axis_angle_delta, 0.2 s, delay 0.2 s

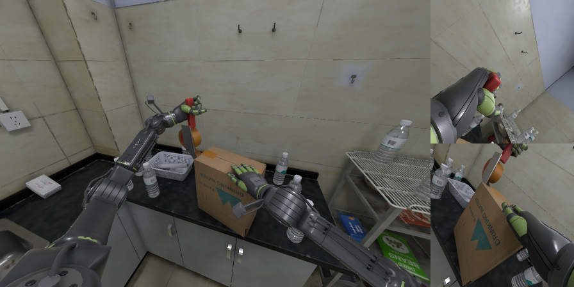R 488 145 1056, 31 30 -90, 66 62 43, 25, tips 56 103 74, 27 143 97, 9 143 111, -18 144 99, -40 123 85. L 620 379 1324, 27 -94 19, -92 -31 -23, 5, tips -3 -25 121, 21 -51 75, 11 -37 65, -8 -34 63, -21 -33 61. Base. Head 29 28. Camera 105 47 1464, 77 42 -47, 48 -88 0

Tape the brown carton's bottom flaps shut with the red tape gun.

right position: 4.2 2.2 -0.8; rotation: -0.10 0.05 -0.99 3.1; gripper: 2.7; thumb: 0.0 0.0 0.0; index: 0.0 0.0 0.0; middle: -0.4 0.4 -0.4; ring: 0.0 0.1 -0.1; little: 0.1 0.0 0.0
left position: 0.1 -0.1 0.1; rotation: -0.23 0.36 -0.90 0.3; gripper: 0.5; thumb: 0.0 -0.1 0.0; index: 0.0 -0.1 -0.1; middle: 0.1 -0.2 -0.6; ring: 0.0 -0.1 -0.5; little: 0.1 -0.1 -0.3
base: 0.0 0.0 0.0
head: -0.1 0.0
